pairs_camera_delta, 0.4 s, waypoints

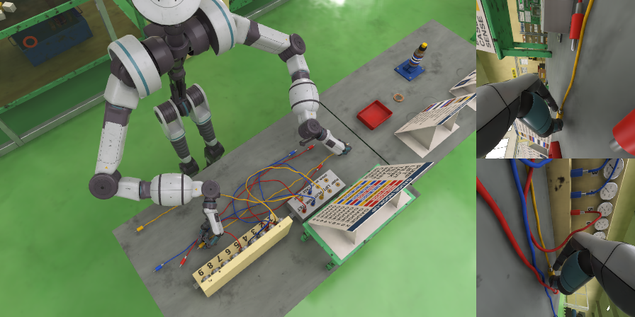R -158 381 1569, -56 79 26, 67 61 -42, 3, tips 22 42 152, 24 75 153, 9 54 91. L 550 -67 1811, 68 -8 73, -58 -68 46, 9, tips 22 -37 153, 23 -78 155, 8 -54 93. Base. Camera 1580, 0 -48 -88

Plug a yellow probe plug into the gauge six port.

R: position x=-1 y=+5 z=+12 rotation rx=+0.2 ry=+0.0 rz=-0.1 grip=+6 thumb thumb_x=+0 thumb_y=-4 thumb_z=+2 index index_x=+0 index_y=+4 index_z=+2 middle middle_x=+0 middle_y=+0 middle_z=+2 | L: position x=-1 y=+6 z=+12 rotation rx=+0.0 ry=-0.1 rz=+0.2 grip=-1 thumb thumb_x=+0 thumb_y=-1 thumb_z=+1 index index_x=+0 index_y=-1 index_z=+0 middle middle_x=+0 middle_y=+0 middle_z=-1 | base forward=+0 left=+0 turn_left=+0.0
